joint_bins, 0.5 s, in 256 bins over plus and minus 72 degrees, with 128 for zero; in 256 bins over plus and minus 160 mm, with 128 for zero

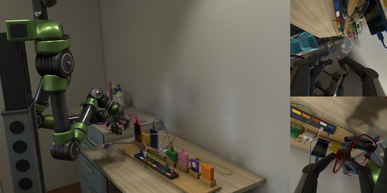R joints -57 -5 130 -51 -95 -91, 393 63 215, 42 32 -85, -75 65 -13, 54, tips 0 -15 146, 12 103 128, -12 9 144. L joints 12 -33 121 95 -45 146, 392 76 195, 36 -89 -27, 88 23 41, 31, tips 0 21 146, 12 -33 147, -12 -21 147. Torso joints 628. Base. Camera 147 -1555 748, 22 95 -23, 97 -23 -5

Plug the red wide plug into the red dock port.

133 126 130 131 131 125 80 128 128 128 128 128 128 128 128 128 124 130 137 95 130 148 62 128 128 128 128 128 128 128 128 128 128 128 128 128
